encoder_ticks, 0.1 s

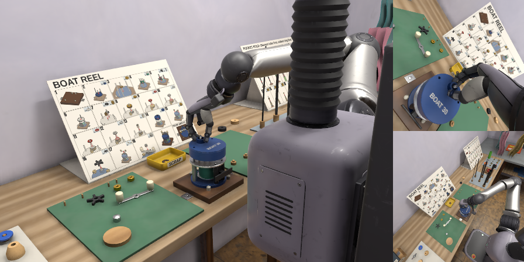R joints 148 66 50 137 -95 -64 59, 406 -127 123, 0 0 -100, 98 21 0, 16, tips 12 24 105, 20 53 105, 6 53 105, -8 36 47. Torso joints 598. Base. Camera -158 409 429, 69 -64 -35, -69 -72 -5
3737,2801,2622,3611,962,1321,2715,16,12,24,105,20,53,105,6,53,105,-8,36,47,598,0,0,2048

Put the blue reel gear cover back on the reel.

3738,2803,2622,3614,961,1320,2717,1,13,39,100,18,46,102,5,46,102,-8,36,47,598,0,0,2048
